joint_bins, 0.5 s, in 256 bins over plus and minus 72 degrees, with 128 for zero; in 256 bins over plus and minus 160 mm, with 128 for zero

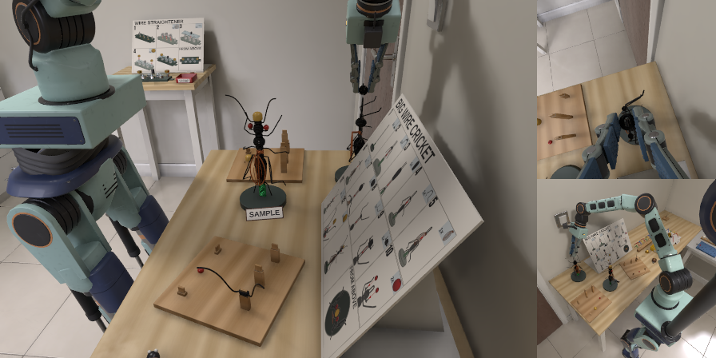R joints 26 56 50 74 -15 59 104, 637 134 254, 2 45 -89, 100 -3 0, 21. Torso joints 427. Base. Camera 532 -727 489, -12 86 -49, 99 12 -5

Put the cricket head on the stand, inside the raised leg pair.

128 129 127 129 128 126 127 0 128 128 128 128
